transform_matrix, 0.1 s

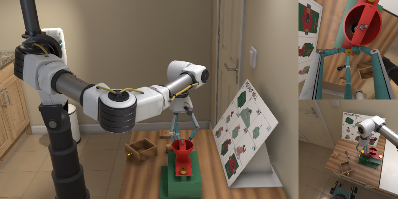R 517 -154 118, 0 -5 -100, -98 21 -1, 21, tips 0 -16 199, 16 8 199, -15 8 199. Camera 430 -1231 779, -2 92 -40, 100 0 -6
matrix: -0.205 -0.979 -0.004 0.517 -0.978 0.205 -0.047 -0.154 0.046 -0.006 -0.999 0.118; gripper: 0.021; thumb: 0.000 -0.016 0.199; index: 0.016 0.008 0.199; middle: -0.015 0.008 0.199

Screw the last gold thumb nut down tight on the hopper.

matrix: -0.243 -0.970 -0.007 0.516 -0.969 0.243 -0.045 -0.154 0.046 -0.004 -0.999 0.118; gripper: 0.019; thumb: 0.000 0.010 0.188; index: -0.016 -0.009 0.183; middle: 0.016 -0.009 0.184
